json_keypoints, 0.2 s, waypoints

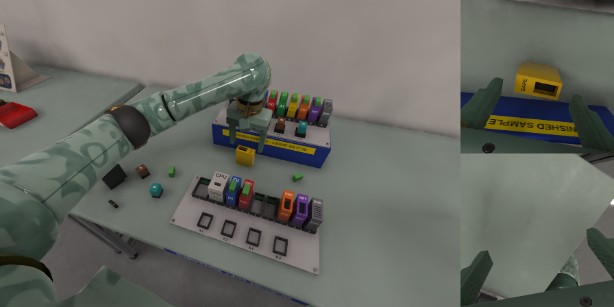R 452 -469 251, 0 0 -100, -70 -71 0, 110. L 554 136 94, 0 0 -100, 5 100 0, 78. Base. Head 22 47. Camera 158 29 481, 64 26 -73, 37 -93 0
{"right": {"points": [452.2, -469.7, 370.7, 497.9, -423.1, 250.9, 406.2, -515.3, 250.6]}, "left": {"points": [554.6, 136.2, 213.6, 556.9, 184.5, 93.4, 551.6, 86.9, 93.8]}, "base": [0.0, 0.0, 0.000], "head": [0.381, 0.813]}

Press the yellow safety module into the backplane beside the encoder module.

{"right": {"points": [452.1, -469.4, 370.8, 497.8, -422.8, 250.9, 406.2, -515.0, 250.7]}, "left": {"points": [554.3, 135.9, 213.4, 555.8, 184.6, 93.4, 552.0, 86.9, 93.5]}, "base": [0.0, -0.4, 0.000], "head": [0.372, 0.816]}
